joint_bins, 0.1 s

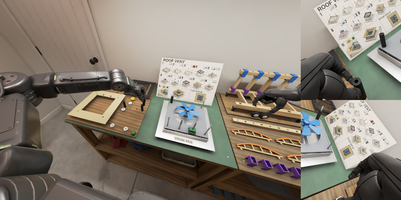R joints 105 73 -95 91 106 -64 -18, 541 -362 226, -1 0 -100, 82 58 0, 24, tips 13 14 105, 13 65 106, 5 37 62, -8 33 56, -18 32 50. L joints 105 59 -108 114 71 -48 61, 533 174 156, -3 -26 -97, -99 13 0, 1, tips 13 -31 105, 13 -51 105, 6 -37 55, -8 -35 49, -18 -34 45. Torso joints 726. Base. Camera 134 22 542, 71 19 -68, 26 -97 0

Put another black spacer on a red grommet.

128 128 128 128 128 128 128 77 128 128 128 128 128 128 128 128 128 128 128 128 128 128 128 132 118 132 136 125 119 146 0 128 128 128 128 130 127 128 128 128 127 128 127 128 128 127 128 128 128 128
